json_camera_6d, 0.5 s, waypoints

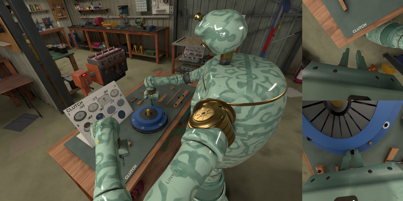R 15 34 1109, 9 79 61, -96 -10 27, 11. L -133 262 575, 7 80 60, 97 -19 14, 21. Base. Camera 750, -7 -80 -59
{"right": {"position": [0.015, 0.034, 1.109], "rotation": [-0.276, 0.607, -0.745, -0.957, -0.102, 0.272], "gripper": 0.011}, "left": {"position": [-0.133, 0.262, 0.575], "rotation": [-0.222, -0.569, 0.791, 0.973, -0.186, 0.139], "gripper": 0.021}, "base": [0.000, 0.000, 0.000]}

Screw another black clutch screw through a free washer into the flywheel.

{"right": {"position": [0.023, 0.026, 1.118], "rotation": [-0.278, 0.589, -0.759, -0.958, -0.109, 0.266], "gripper": 0.021}, "left": {"position": [-0.133, 0.262, 0.575], "rotation": [-0.222, -0.569, 0.792, 0.973, -0.186, 0.139], "gripper": 0.021}, "base": [0.000, 0.000, 0.000]}
